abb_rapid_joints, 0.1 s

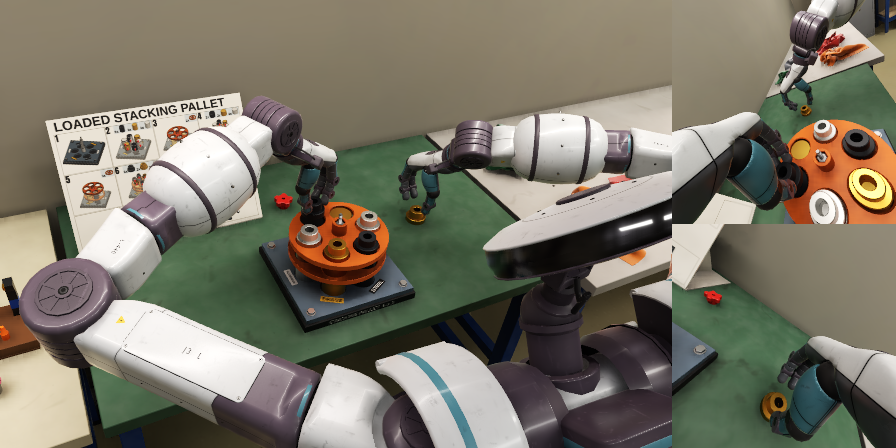R joints 139 53 -106 110 -118 60 -119, 803 -204 62, 1 -1 -100, 100 9 0, 46, tips 21 24 153, 34 91 154, 9 91 154. L joints 127 50 -78 108 93 -65 3, 735 100 174, 0 -1 -100, -57 82 0, 25, tips 22 -35 153, 34 -80 154, 9 -81 155. Torso joints 281. Base. Camera -185 485 921, 70 -34 -63, -37 -92 8
T_ROB_R: MoveAbsJ [138.6,53.0,-106.4,109.6,-117.6,59.9,-119.2], vmax, fine, tool0;
T_ROB_R: g_MoveTo 46.3;
T_ROB_R: Set_thumb [21.3,24.2,152.6];
T_ROB_R: Set_index [33.8,90.9,154.5];
T_ROB_R: Set_middle [9.2,91.0,154.2];
T_ROB_L: MoveAbsJ [127.2,50.4,-78.1,108.2,93.1,-64.7,3.2], vmax, fine, tool0;
T_ROB_L: g_MoveTo 25.4;
T_ROB_L: Set_thumb [22.1,-34.8,153.0];
T_ROB_L: Set_index [34.1,-79.9,154.1];
T_ROB_L: Set_middle [9.1,-81.4,154.8];
Set_torso [281.4];
Set_base [0.0,0.0,0.0];

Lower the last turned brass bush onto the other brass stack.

T_ROB_R: MoveAbsJ [138.6,53.1,-106.4,109.6,-117.6,59.9,-119.1], vmax, fine, tool0;
T_ROB_R: g_MoveTo 46.7;
T_ROB_R: Set_thumb [21.4,24.3,152.6];
T_ROB_R: Set_index [33.3,91.3,154.0];
T_ROB_R: Set_middle [9.2,91.3,154.0];
T_ROB_L: MoveAbsJ [126.8,50.5,-78.1,108.4,92.8,-64.3,3.2], vmax, fine, tool0;
T_ROB_L: g_MoveTo 10.5;
T_ROB_L: Set_thumb [24.2,-67.4,141.2];
T_ROB_L: Set_index [31.7,-66.1,149.7];
T_ROB_L: Set_middle [8.2,-63.5,147.8];
Set_base [0.0,0.2,0.0];
